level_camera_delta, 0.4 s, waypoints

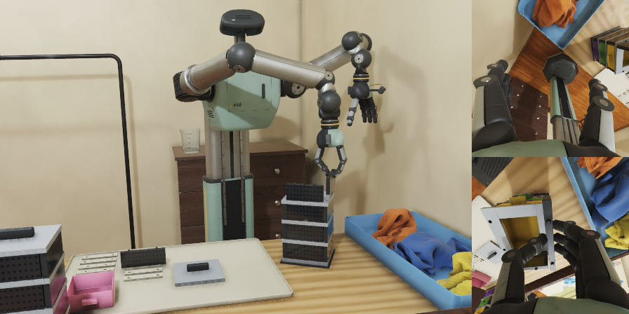R 313 308 1444, 4 100 -2, 94 -4 -33, 7, tips 0 -13 144, 23 11 147, 0 12 146, -23 11 147. L 478 163 1697, 0 100 0, -72 0 -69, 126, tips 0 76 145, 23 -74 147, 0 -74 147, -23 -74 147. Base. Camera 607, -1 17 99, 100 3 0

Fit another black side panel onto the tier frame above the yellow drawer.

R496503495499501500493t500514494i500490496m500493497r500489495 L500500500500500500500 B500500500
